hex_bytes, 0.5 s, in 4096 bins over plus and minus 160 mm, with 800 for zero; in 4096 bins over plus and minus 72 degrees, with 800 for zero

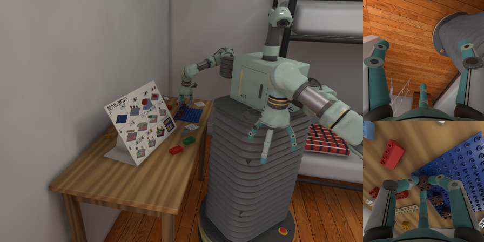R 28 671 1600, -7 98 19, 23 21 -95, 25, tips 0 -20 146, 18 10 146, -18 10 146. L 297 456 733, 0 100 0, -53 0 85, 142, tips 0 82 147, 71 -41 147, -71 -41 147. Base. Camera 714, 1 44 90, 100 -2 0

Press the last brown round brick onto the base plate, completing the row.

806819874800800800ED5800800800800800800800800800800800800800800800000800800800800800800800800800800800800
